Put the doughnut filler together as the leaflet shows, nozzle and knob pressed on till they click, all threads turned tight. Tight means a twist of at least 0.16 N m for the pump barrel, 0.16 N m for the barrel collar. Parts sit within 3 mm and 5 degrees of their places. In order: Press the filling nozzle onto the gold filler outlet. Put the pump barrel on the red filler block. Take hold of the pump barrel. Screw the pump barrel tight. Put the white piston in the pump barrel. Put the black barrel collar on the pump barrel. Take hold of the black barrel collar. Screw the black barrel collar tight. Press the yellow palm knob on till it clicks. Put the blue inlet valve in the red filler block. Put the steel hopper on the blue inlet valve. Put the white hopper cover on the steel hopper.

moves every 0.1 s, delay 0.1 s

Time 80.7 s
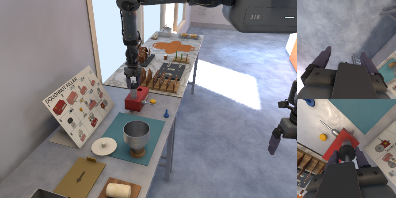C533 R480669545500600499403500476053e481537503 L620643384500600500400500505094e672606455

R498499505502555500500
R498499505502555500500
R499499505501555500500
R500499505501555500500
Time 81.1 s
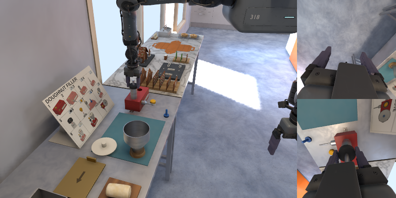C533 R479669545500600500412500547053e481537503 L620643384500600500400500505094e672606455

R500499504501555499500
R500499504501551499510
R501499504501532500500
hold
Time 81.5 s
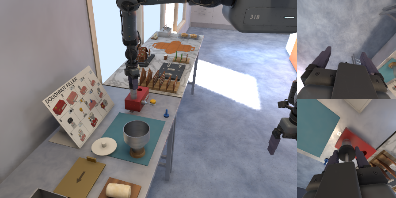C533 R479669545500600500469500595053e481537503 L620643384500600500400500505094e672606455

hold
R500499500500500499500
hold
R500500500500496500500
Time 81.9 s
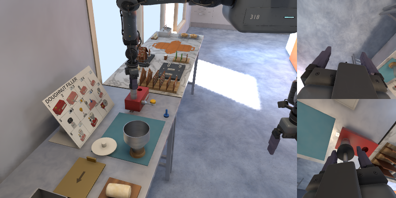C533 R479668546500600501473500596063e481537503 L620643385500600500400500505094e672606455

R500500500500477500500
R500500500500456500500
R500500500500447500500
R500500500500445500500
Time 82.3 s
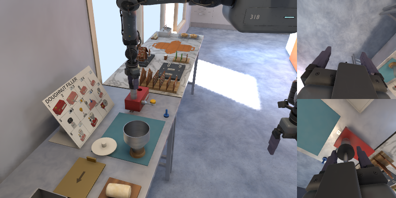C533 R479668546500600501434499575063e481537503 L620643385500600500400500505094e672606455

R500500500500445500500
R500500500500445500500
R500500500500445500500
R500500500500445500500
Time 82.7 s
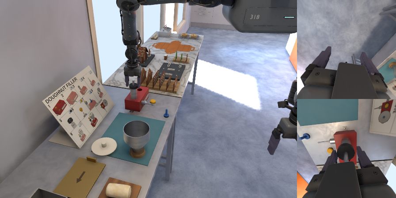C533 R479668546500600500400500501063e481537503 L620643385500600500400500505094e672606455

R500500500500445500500
R500500500500445499500
R500500500500445499500
R500500500500445500500
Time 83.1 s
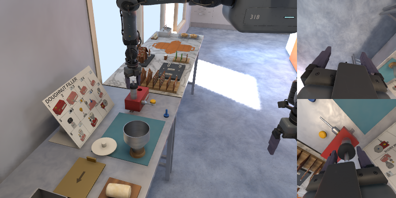C533 R479669546501600500432501427063e481537503 L620643385500600500400500505094e672606455

R500500500500445501500
R500500500500445500500
R500500500500445500500
R500500500500445500500
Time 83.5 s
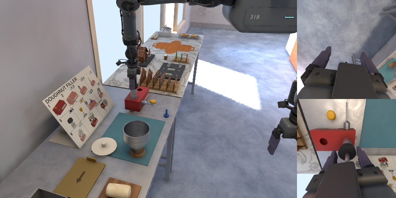C533 R479669546500600500509500400063e481537503 L620643385500600500400500505094e672606455

R500500500500445500500
R500500500500446500500
R500500500500445500500
R500500500500445499500
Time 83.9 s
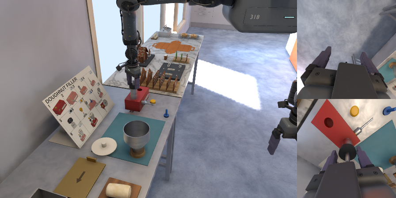C533 R479669546500600500579501439063e481537503 L620643385500600500400500505094e672606455

R500500500500445499500
R500500500500445500500
R500500500500445500500
R500500500500446500500
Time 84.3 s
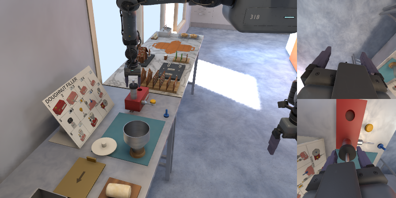C533 R479669546500600501596500529063e481537503 L620643385500600500400500505094e672606455

R500500499500446500500
R500500500500449500486
R500501500500468500500
R500501500500489499500
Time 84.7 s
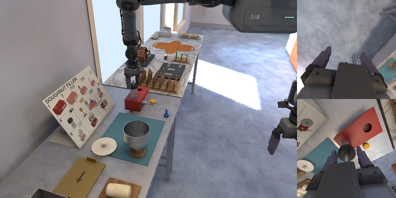C533 R479669546499600500558500581063e481537503 L620643385500600500400500505094e672606455

R500501500
R501501501500500500500
hold
hold
